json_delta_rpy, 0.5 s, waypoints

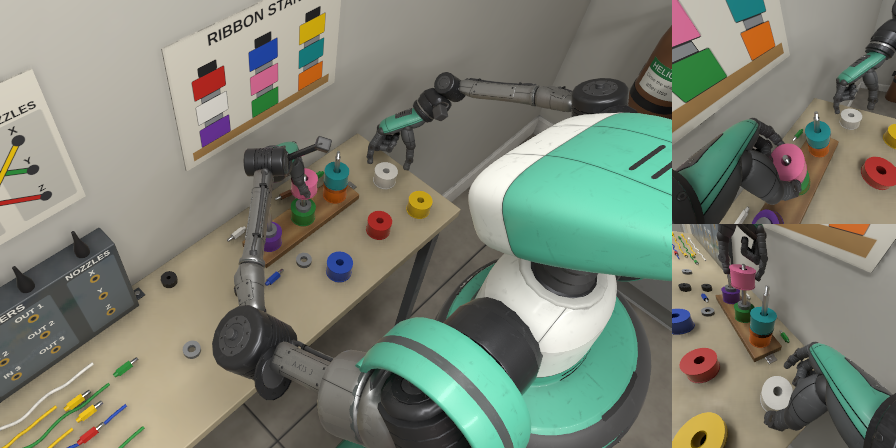R 500 -330 66, -21 30 -93, 82 57 0, 48, tips 15 4 125, 15 89 126, 7 44 74, -10 40 66, -22 39 59. L 543 -93 146, -21 -30 -93, -82 57 1, 34, tips 15 -13 125, 15 -79 125, 6 -45 64, -10 -42 57, -22 -41 52. Base. Camera -38 484 1081, 39 -46 -80, -71 -70 7

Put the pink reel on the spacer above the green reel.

{"right": {"position": {"x": 0.3, "y": -0.5, "z": -33.4}, "rotation": {"roll": 0.4, "pitch": -0.1, "yaw": -0.5}, "grip": 0.43, "thumb": {"thumb_x": 0.0, "thumb_y": 5.1, "thumb_z": 0.0}, "index": {"index_x": 0.0, "index_y": -5.2, "index_z": 0.0}, "middle": {"middle_x": 0.0, "middle_y": 0.0, "middle_z": 0.8}, "ring": {"ring_x": 0.0, "ring_y": 1.0, "ring_z": 0.0}, "little": {"little_x": 0.2, "little_y": 0.0, "little_z": 0.0}}, "left": {"position": {"x": -0.1, "y": 0.0, "z": -50.3}, "rotation": {"roll": 0.0, "pitch": -0.1, "yaw": 0.5}, "grip": 0.20, "thumb": {"thumb_x": -0.4, "thumb_y": -7.1, "thumb_z": -1.1}, "index": {"index_x": 0.6, "index_y": 7.5, "index_z": -0.7}, "middle": {"middle_x": 0.0, "middle_y": -0.1, "middle_z": 0.0}, "ring": {"ring_x": -0.2, "ring_y": 0.5, "ring_z": 0.5}, "little": {"little_x": 0.6, "little_y": 0.8, "little_z": 0.6}}, "base": {"forward": 0.1, "left": 0.4, "turn_left": 0.0}}
